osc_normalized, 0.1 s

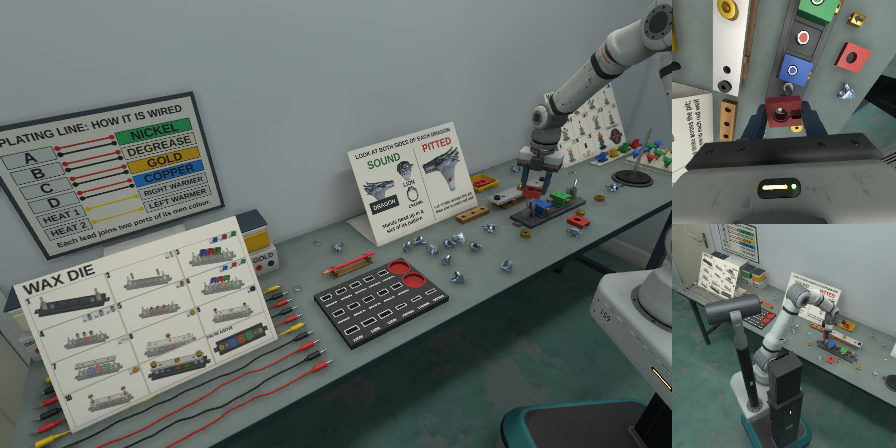R 122 -488 111, 0 0 -100, -75 66 0, 48. Base. Camera 722 513 670, 1 -85 -53, -100 4 -9

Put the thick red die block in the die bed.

[-0.137, -0.059, -0.024, -0.008, -0.005, -0.142, 0.25, 0.000, 0.000, 0.000]
